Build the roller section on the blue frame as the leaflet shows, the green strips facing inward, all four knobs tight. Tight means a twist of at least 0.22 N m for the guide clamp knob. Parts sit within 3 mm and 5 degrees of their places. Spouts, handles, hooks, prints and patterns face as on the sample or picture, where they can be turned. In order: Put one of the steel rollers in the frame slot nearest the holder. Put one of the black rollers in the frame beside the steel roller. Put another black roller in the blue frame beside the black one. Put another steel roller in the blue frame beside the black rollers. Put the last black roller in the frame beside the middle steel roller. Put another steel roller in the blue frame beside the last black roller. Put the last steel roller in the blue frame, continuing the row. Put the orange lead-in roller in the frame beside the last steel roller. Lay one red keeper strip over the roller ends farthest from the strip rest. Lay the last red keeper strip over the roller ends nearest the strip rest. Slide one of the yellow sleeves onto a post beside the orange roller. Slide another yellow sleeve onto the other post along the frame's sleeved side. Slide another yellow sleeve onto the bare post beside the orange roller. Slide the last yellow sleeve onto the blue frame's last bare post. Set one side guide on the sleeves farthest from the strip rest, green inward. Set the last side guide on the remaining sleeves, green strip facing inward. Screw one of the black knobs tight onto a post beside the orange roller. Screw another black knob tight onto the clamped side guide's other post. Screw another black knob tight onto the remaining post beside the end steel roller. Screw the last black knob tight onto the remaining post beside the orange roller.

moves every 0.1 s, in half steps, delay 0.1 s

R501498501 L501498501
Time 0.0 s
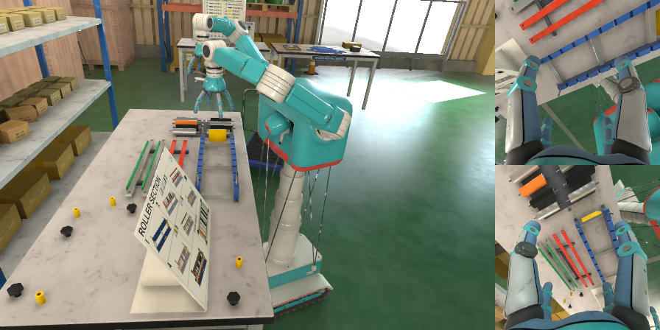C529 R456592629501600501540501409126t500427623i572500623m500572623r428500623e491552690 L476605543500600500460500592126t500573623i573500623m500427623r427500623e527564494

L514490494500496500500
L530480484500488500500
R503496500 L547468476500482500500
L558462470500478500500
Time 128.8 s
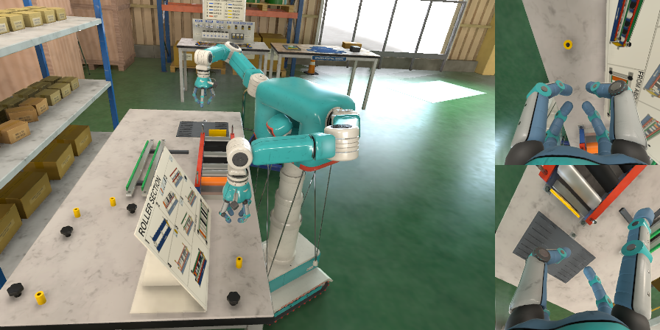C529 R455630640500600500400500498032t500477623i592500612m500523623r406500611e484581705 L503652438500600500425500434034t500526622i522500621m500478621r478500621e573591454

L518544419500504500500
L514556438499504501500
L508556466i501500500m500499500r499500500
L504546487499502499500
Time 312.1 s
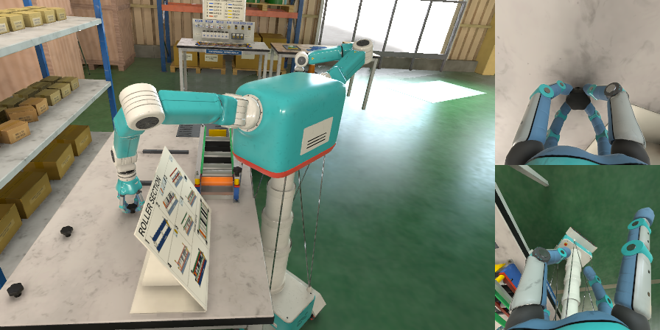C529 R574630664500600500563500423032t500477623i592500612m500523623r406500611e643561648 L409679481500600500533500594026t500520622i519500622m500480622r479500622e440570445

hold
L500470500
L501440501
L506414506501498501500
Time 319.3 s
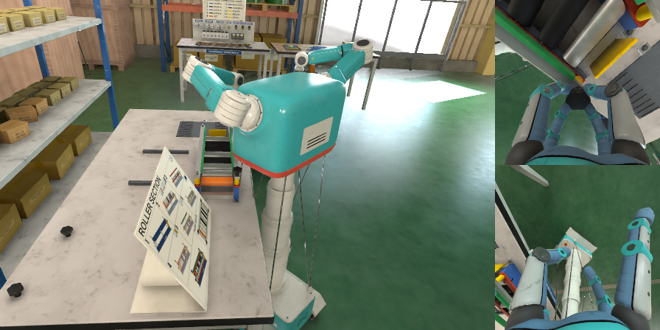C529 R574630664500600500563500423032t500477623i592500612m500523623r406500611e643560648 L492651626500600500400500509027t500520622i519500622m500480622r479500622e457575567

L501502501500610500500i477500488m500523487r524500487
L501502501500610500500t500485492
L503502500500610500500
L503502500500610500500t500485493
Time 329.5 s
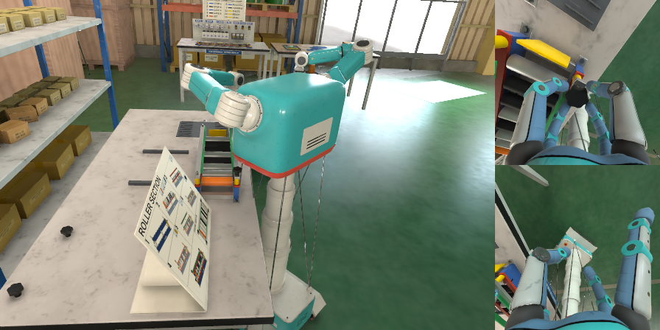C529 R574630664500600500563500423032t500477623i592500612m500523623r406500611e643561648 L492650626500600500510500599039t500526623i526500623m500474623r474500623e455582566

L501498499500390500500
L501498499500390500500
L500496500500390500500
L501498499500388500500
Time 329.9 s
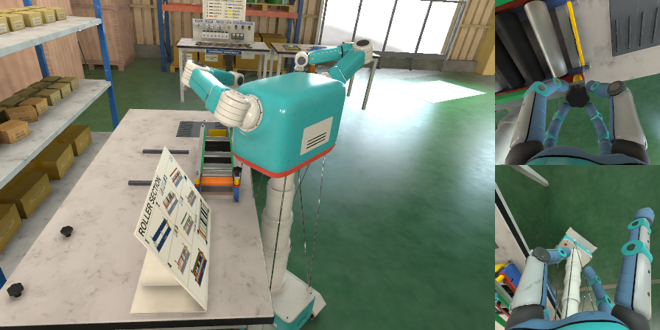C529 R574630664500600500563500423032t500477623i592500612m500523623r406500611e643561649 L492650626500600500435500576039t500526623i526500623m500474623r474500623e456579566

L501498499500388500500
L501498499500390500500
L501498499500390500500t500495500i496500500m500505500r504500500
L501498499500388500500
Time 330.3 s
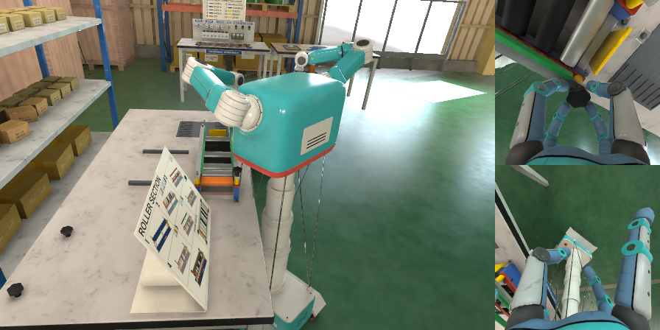C529 R574630664500600500563500423032t500477623i592500612m500523623r406500611e643561649 L492650626500600500400500504039t500526623i526500623m500474623r474500623e457576566

L500496500500416500500
Lt500501500i496500500m500505500r504500500
L501496499500518500500t500501500i496500500r499500500
L501496499500570500500t500495499i496500499m500505498r505500499
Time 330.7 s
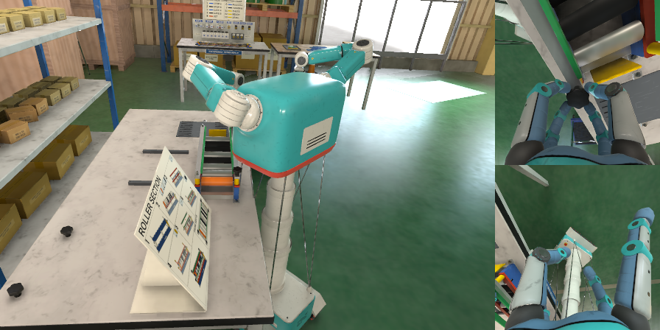C529 R574630664500600500563500423032t500477623i592500612m500523623r406500611e643561649 L492650626500600500408500460032t500524623i522500623m500478623r477500623e458574567

L501498499500600500500t500488495i487500494m500514493r514500494
L500498500500610500500t500486494i484500492m500517491r518500492
L501498499500612500500
L501496499500610500500
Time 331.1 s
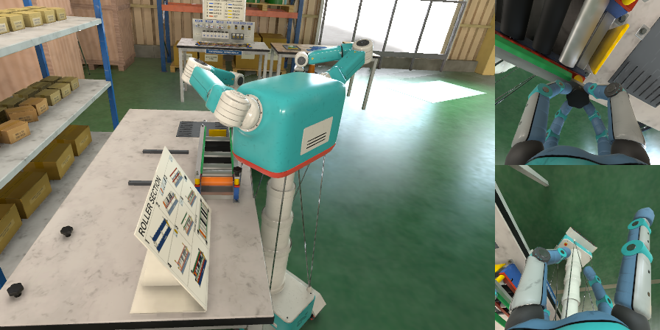C529 R574630664500600500563500423032t500477623i592500612m500523623r406500611e643561648 L492650626500600500402500520028t500522623i521500622m500480623r478500623e457577567

L501496499500610500500
L501496499500612500500
L503496500500612500500
L503496500500612500500
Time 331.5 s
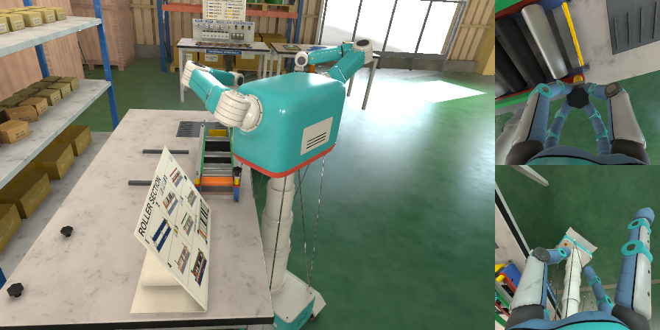C529 R574630664500600500563500423032t500477623i592500612m500523623r406500611e643561648 L492651626500600500457500590028t500522623i520500622m500480623r479500622e455579566

L503496500500612500500t500486494i483500492m500518491r518500492
L503496500501610499500t500484493i480500490m500520490r520500490
L503496500501610499500t500483492i478500488m500522488r522500488
L504496499500610500500
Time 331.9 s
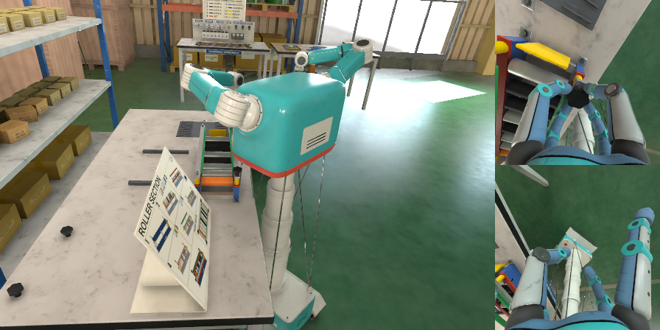C529 R574630664500600500563500423032t500477623i592500612m500523623r406500611e643561648 L491651626500600500536500593028t500521623i520500622m500480623r479500622e455582566

L504496499501612501500
L504496499500612500500
L504494499500612500500
L504496499500612500500
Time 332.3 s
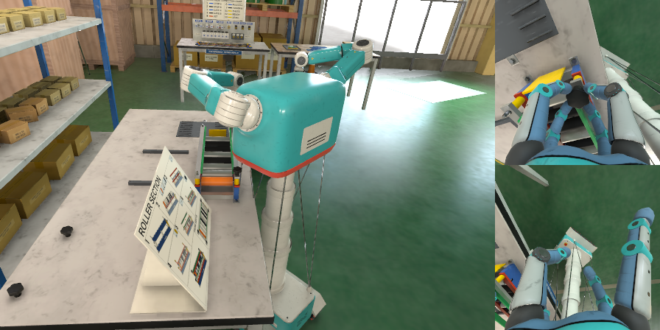C529 R574630664500600500563500423032t500477623i592500612m500523623r406500611e643561648 L491651626500600500593500538027t500521623i520500622m500480622r479500622e454583566

L504496499500610500500
L504494499500610500500
L504494496500612500500
L504494496500612500500
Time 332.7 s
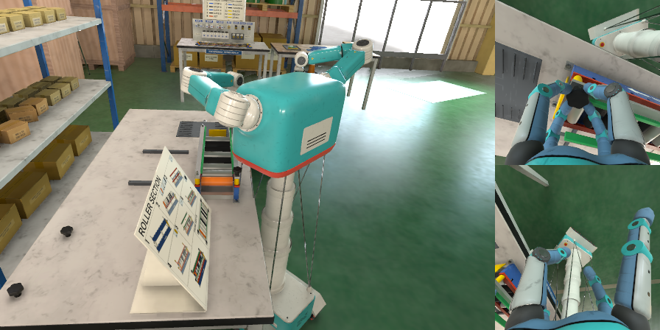C529 R574630664500600500563500423032t500477623i592500612m500523623r406500611e643561648 L491651626500600500591500459027t500521623i520500622m500480622r479500622e454585566

L503494497500586500500
L504494496500544500500i478499488m501522488r522499489
Li478499488m501522488r522499489
Li478499488m501522488r522499489
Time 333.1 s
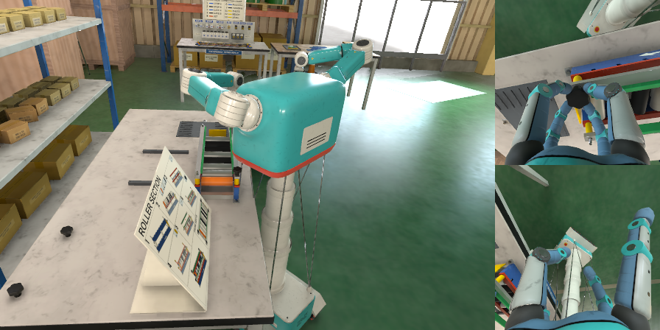C529 R574630664500600500563500423032t500477623i592500612m500523623r406500611e643561648 L492651626500600500560500420027t500521623i520500622m500480623r479500622e454586566

Li478499488m501522488r522499489
L503494497500498500500t500491496i489499495m501512495r512499495
L503496497500496500500t500501500i499500500m500501500r501500500
L503496497500494500500t500502500i501500500m500499500r499500500
L503496497500494500500t500503500i503500500m500498500r498500500
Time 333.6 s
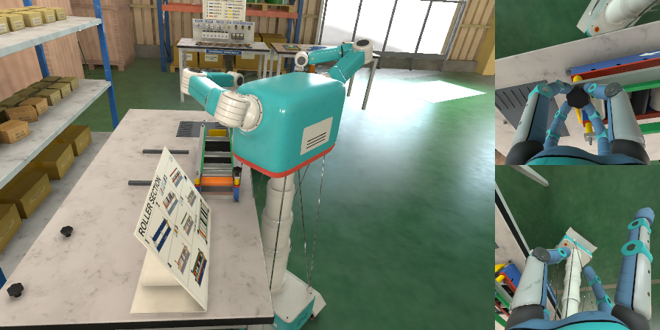C529 R574630664500600500563500423032t500477623i592500612m500523623r406500611e643561648 L492651626500600500561500421030t500522623i521500623m500479623r478500623e454586566

L503498497500472500500t500503500i503500500m500497500r497500500
L501498496500430500500
L500498497500400500500m500499499
L500498500500390500500
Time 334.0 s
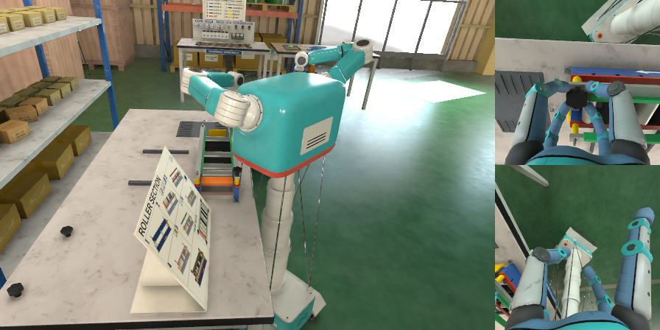C529 R574630664500600500563500423032t500477623i592500612m500523623r406500611e643561648 L492651626500600500584500446037t500526623i524500623m500475623r475500623e454585566

L500498500500388500500r500500499
L501498499500388500500i501500500m500498500
L501496499500390500500r499500500
L501496499500390500500i502500500
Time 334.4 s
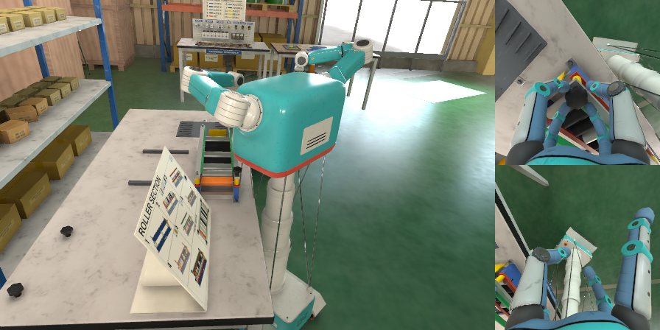C529 R574630664500600500563500423032t500477623i592500612m500523623r406500611e643561649 L492651626500600500597500524037t500526623i525500623m500475623r475500622e454584566

L500498500500388500500t500501500e503488500
L501498499500388500500
L501496499500390500500
L501496499500390500500
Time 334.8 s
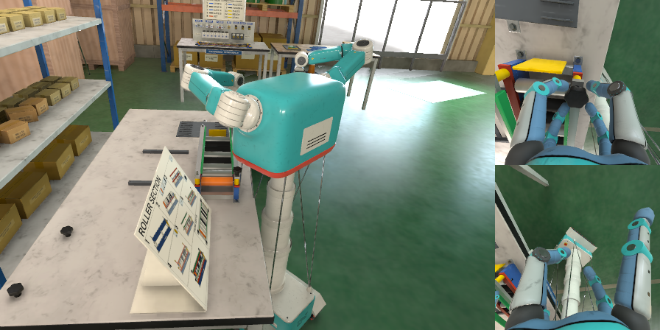C529 R574630664500600500563500423032t500477623i592500612m500523623r406500611e643561648 L492651626500600500549500587039t500527623i526500623m500474623r474500623e455582566

L499498499500388500500
L500498500500388500500
L501498499500390500500
L501498499500390500500
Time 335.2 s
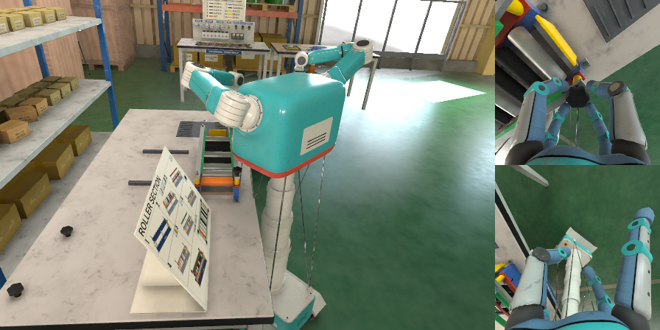C529 R574630664500600500563500423032t500477623i592500612m500523623r406500611e643561648 L492651626500600500470500595039t500527623i526500623m500474623r474500623e455580566

L501498499500390500500
L501496499500390500500
L501498499500390500500
L500498500500388500500
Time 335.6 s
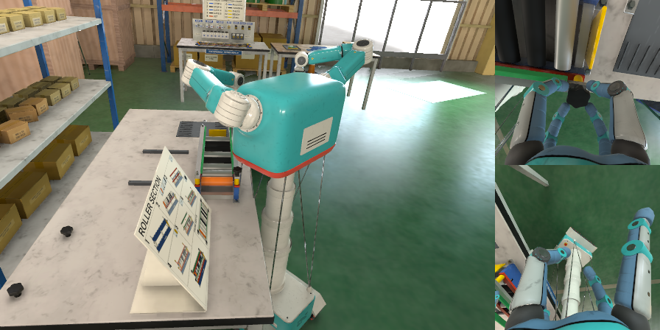C529 R574630664500600500563500423032t500477623i592500612m500523623r406500611e643561648 L492651626500600500410500544039t500527623i526500623m500474623r474500623e456578566

L501498499501388499500t500495500i496500500m500504500r504500500
L501496499500390500500
L501496499500416500500t500495500i496500500r504500500
Lt500495500i496500500m500504500r504500500
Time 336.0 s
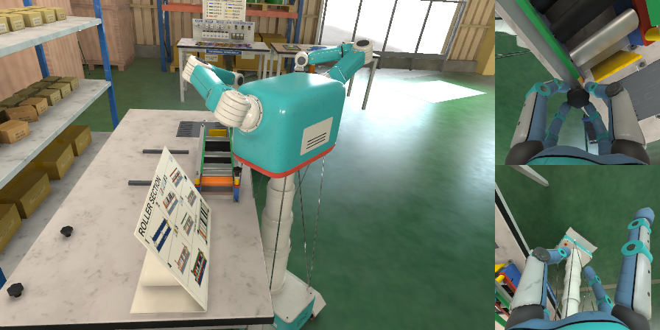C529 R574630664500600500563500423032t500477623i592500612m500523623r406500611e643561648 L492650626500600500406500466033t500523623i524500623m500477623r476500623e457575567

L501498499500518500500t500500499i496500500m500504500r499500500
L501498499500570500500t500496498i496500498m500504498r505500498
L501498499500600500500t500489495i487500494m500512494r514500494
L501498499500610500500t500486494i485500492m500515492r518500491
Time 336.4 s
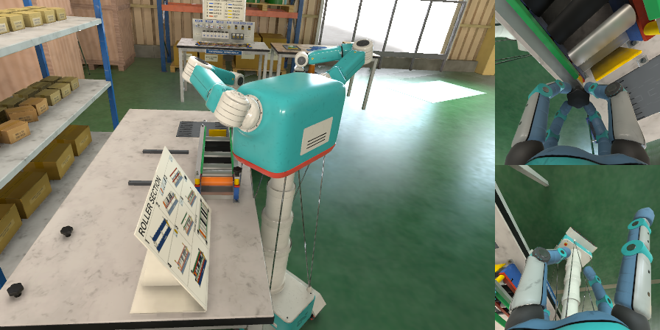C529 R574630664500600500563500423032t500477623i592500612m500523623r406500611e643561648 L492651626500600500401500490030t500523623i521500623m500479622r477500623e457576567

L501496499500612500500m500514493r517500492
L501496499500612500500m500514494r516500493
L503496500500610500500t500488495i486500494
L503496500501610501500t500486494i484500493m500516493r518500492
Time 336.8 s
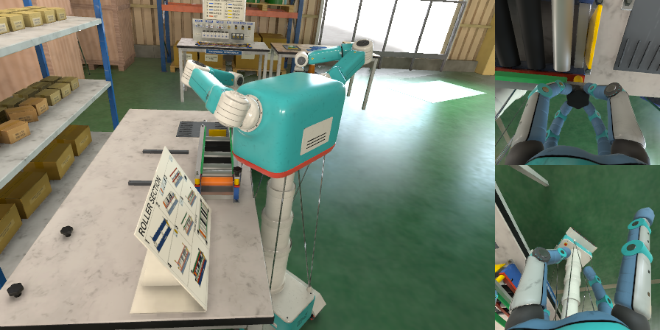C529 R574630664500600500563500423032t500477623i592500612m500523623r406500611e643561648 L492651626500600500424500565028t500521623i520500622m500480622r479500622e456579566

L503496500501612501500t500487494i485500493m500515493r517500492
L503496500500612500500t500486493i482500491m500517492r519500491
L503496500500612500500t500484492i480500489m500520490r521500489
L504496499500610500500t500483492i479500489r522500489
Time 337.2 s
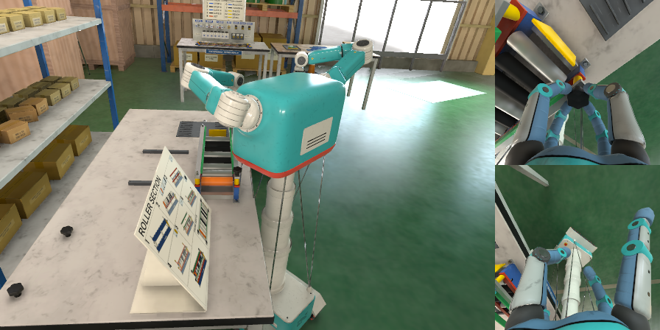C529 R574630664500600500563500423032t500477623i592500612m500523623r406500611e643561648 L491651626500600500496500600027t500521623i520500622m500480622r479500622e455581566

L504496499500610500500m500521489
L504496499500612500500
L504494499500612500500
L504494499500612500500
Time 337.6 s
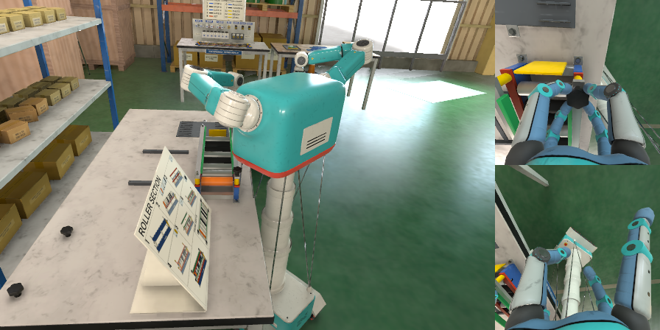C529 R574630664500600500563500423032t500477623i592500612m500523623r406500611e643561648 L491651626500600500570500572027t500521623i520500622m500480622r479500622e454583566

L504496499500612500500
L503496497500610500500
L503494497500612500500
L503494497500612500500
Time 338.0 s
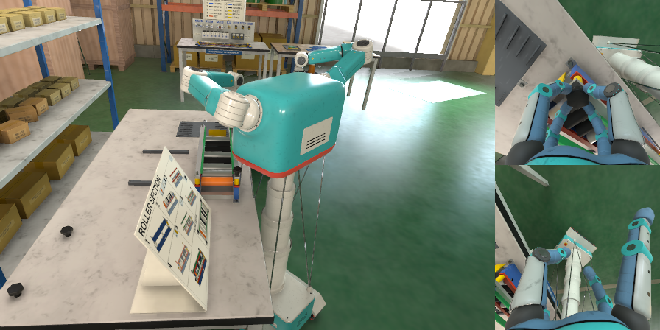C529 R574630664500600500563500423032t500477623i592500612m500523623r406500611e643561648 L491651626500600500600500498027t500521623i520500622m500480622r479500622e454584566

L503494497500612500500
L503494497500610500500
L503494497500586500500
L503494497500544500500
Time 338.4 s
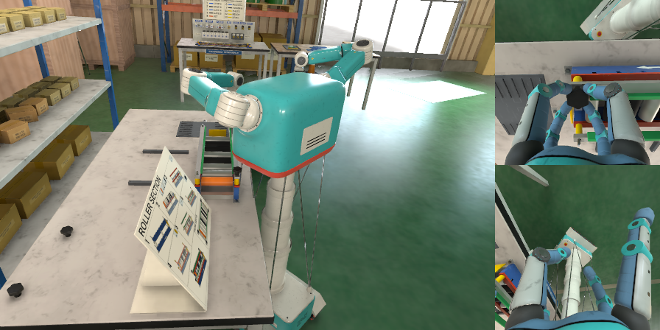C529 R574630664500600500563500423032t500477623i592500612m500523623r406500611e643561648 L492651626500600500569500427027t500521623i520500622m500480622r479500622e454586566

hold
hold
L503496497500496500500t500488494i484501492m499516492r517501491
Lt500496498i494500498m500506498r506500498
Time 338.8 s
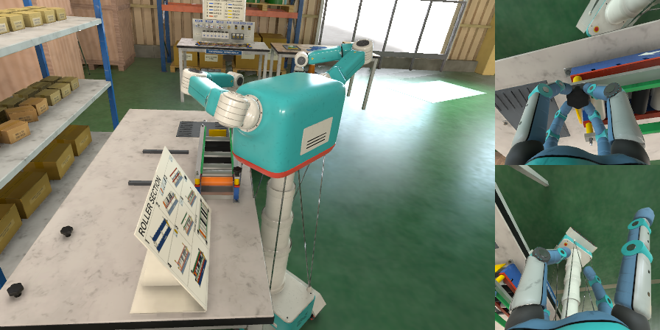C529 R574630664500600500563500423032t500477623i592500612m500523623r406500611e643561648 L492651626500600500560500420027t500521623i520500622m500480622r479500622e454586566

L503496497500494500500t500501500i501500500m500499500r499500500
L503496497500486500500t500502500i502500500m500498500r498500500
L501496496500450500500t500503500i503500500m500497500r497500500
L500498497500412500500
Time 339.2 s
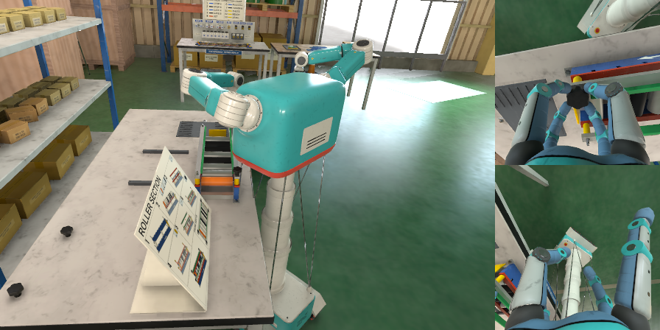C529 R574630664500600500563500423032t500477623i592500612m500523623r406500611e643561648 L492651626500600500567500426032t500523623i522500622m500477622r476500623e454586566

L500498497500392500500t500502500i502500500
L501498499500390500500
L501498499500390500500
L501498499500388500500
